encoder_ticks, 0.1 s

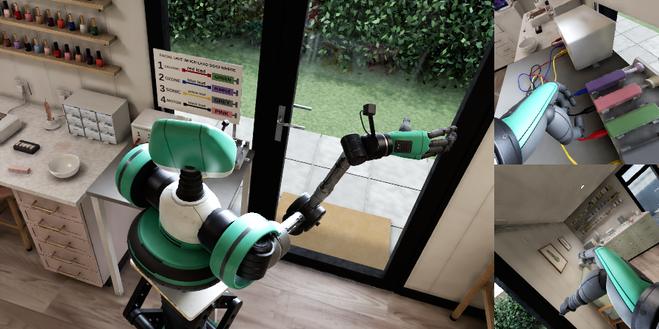R joints 73 -6 16 118 -33 -82 59, 488 -396 705, 100 0 -5, 1 -98 22, 96, tips 15 -12 123, 21 106 124, 4 106 125, -13 107 122, -28 104 102. L joints 27 13 6 81 -24 -100 107, 520 446 67, 34 3 -94, 43 -89 13, 12, tips 17 -28 106, 18 -66 107, 7 -43 74, -10 -41 64, -22 -40 58. Torso joints 331. Base. Camera -505 -614 1294, 59 48 -65, 67 -74 6
2884,1978,2235,3395,1676,1120,2718,96,15,-12,123,21,106,124,4,106,125,-13,107,122,-28,104,102,2360,2196,2118,2975,1770,916,3260,12,17,-28,106,18,-66,107,7,-43,74,-10,-41,64,-22,-40,58,331,0,0,2048

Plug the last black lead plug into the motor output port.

2884,1977,2235,3395,1675,1120,2718,96,15,-12,123,21,106,124,4,106,125,-13,107,122,-28,104,102,2238,2213,2122,3157,1824,927,3146,12,17,-28,106,17,-67,108,7,-44,73,-10,-41,66,-22,-40,59,331,0,0,2048
